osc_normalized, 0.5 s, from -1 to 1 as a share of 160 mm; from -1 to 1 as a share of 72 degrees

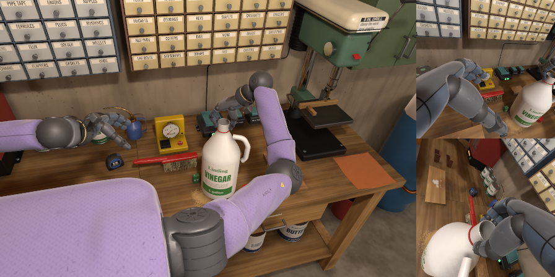R 496 -462 341, -1 0 -100, 65 76 -1, 32, tips 17 18 105, 26 65 106, 7 65 106. L 427 -142 409, 0 -73 -68, -100 -1 0, 83, tips 17 11 104, 26 -92 107, 7 -92 107. Camera -219 -194 918, 73 -22 -64, -26 -97 4

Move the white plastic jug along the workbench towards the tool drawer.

[-0.287, 0.384, 0.061, 0.000, 0.000, 0.000, 0.59, 0.000, 0.009, -0.003, 0.000, -0.008, -0.001, 0.000, -0.008, 0.000, 0.032, -0.296, -0.479, -0.281, -0.002, 0.000, -1.00, 0.000, 0.000, 0.000, 0.000, 0.000, 0.000, 0.000, 0.000, 0.000]
